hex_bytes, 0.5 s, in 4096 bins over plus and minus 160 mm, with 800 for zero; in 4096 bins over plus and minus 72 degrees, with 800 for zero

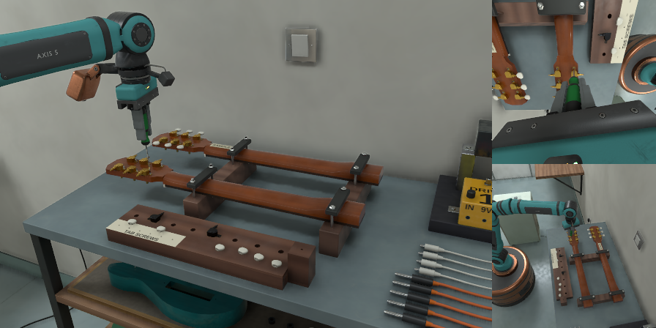R -251 363 972, 0 100 0, -24 0 -97, 20. Base. Camera 555, -2 42 91, 100 4 0

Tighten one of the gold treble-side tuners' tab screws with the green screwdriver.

8047F98047F8815EA1FF0800800800
